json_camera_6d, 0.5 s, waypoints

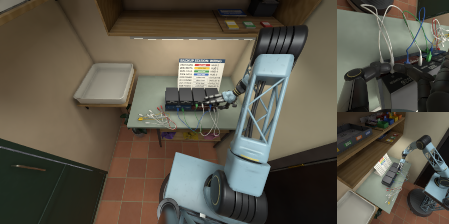R 397 -40 981, -50 54 68, -86 -36 -36, 3, tips 0 -16 157, 30 126 156, 0 10 159, -30 122 160. Base. Camera 898, 0 -55 -83
{"arm": {"position": [0.397, -0.040, 0.981], "rotation": [-0.051, 0.764, -0.643, -0.862, -0.359, -0.358], "gripper": 0.003, "thumb": [0.000, -0.016, 0.157], "index": [0.030, 0.126, 0.156], "middle": [0.000, 0.010, 0.159], "ring": [-0.030, 0.122, 0.160]}, "base": [0.000, 0.000, 0.000]}

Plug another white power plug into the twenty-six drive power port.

{"arm": {"position": [0.396, -0.049, 0.987], "rotation": [-0.038, 0.757, -0.653, -0.864, -0.354, -0.359], "gripper": 0.000, "thumb": [0.000, 0.001, 0.146], "index": [0.030, 0.126, 0.156], "middle": [0.000, -0.017, 0.140], "ring": [-0.030, 0.123, 0.159]}, "base": [0.000, 0.000, 0.000]}
